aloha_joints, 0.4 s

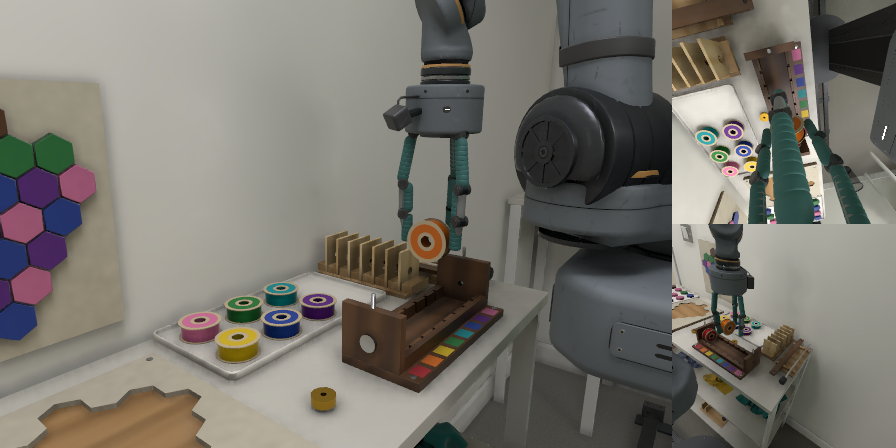R joints -59 88 -1 131 -16 58 15, 345 18 143, 0 -1 -100, -86 -51 0, 67. Torso joints 737. Base. Camera 53 609 308, 61 -76 -23, -78 -63 0
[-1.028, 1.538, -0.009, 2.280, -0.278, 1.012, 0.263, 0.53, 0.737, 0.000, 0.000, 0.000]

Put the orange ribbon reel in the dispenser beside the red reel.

[-1.184, 1.410, 0.019, 2.335, -0.238, 0.915, 0.569, 0.50, 0.737, 0.000, 0.000, 0.000]
